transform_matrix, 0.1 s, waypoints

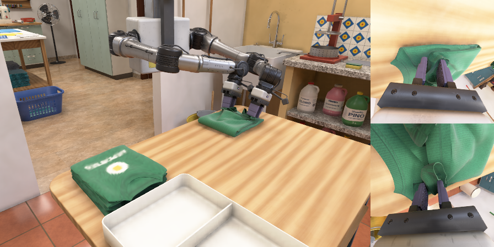R 508 94 44, 16 -38 -91, 24 -88 41, 23. L 636 128 45, 2 -41 -91, 24 -88 41, 24. Base. Camera 1389 -678 482, -77 48 -42, 52 85 1
right matrix: 0.957 0.243 0.160 0.508 0.287 -0.881 -0.376 0.094 0.049 0.405 -0.913 0.044; gripper: 0.023
left matrix: 0.970 0.242 0.017 0.636 0.227 -0.882 -0.413 0.128 -0.085 0.405 -0.910 0.045; gripper: 0.024
base: 0.000 0.000 0.000

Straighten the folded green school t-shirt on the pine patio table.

right matrix: 0.958 0.254 0.133 0.508 0.282 -0.921 -0.269 0.097 0.054 0.295 -0.954 0.062
left matrix: 0.968 0.250 -0.004 0.636 0.237 -0.922 -0.307 0.130 -0.080 0.297 -0.952 0.063
base: 0.000 0.000 0.001
